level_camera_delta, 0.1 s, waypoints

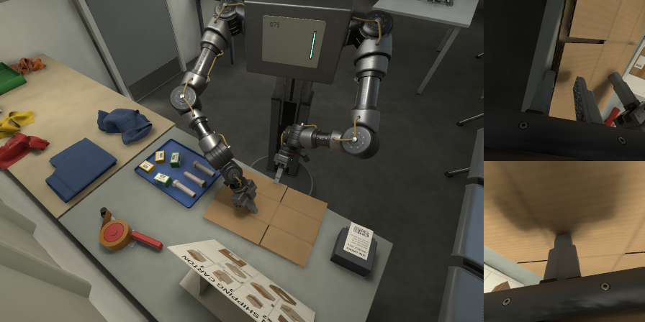R 11 912 481, 40 86 -32, 47 10 88, 0. L 118 916 623, -33 71 -62, -33 -71 -62, 26. Base. Camera 941, -3 78 63, 100 4 0

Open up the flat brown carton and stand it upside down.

R500506500501500500500 L497491494500501499500 B500500500
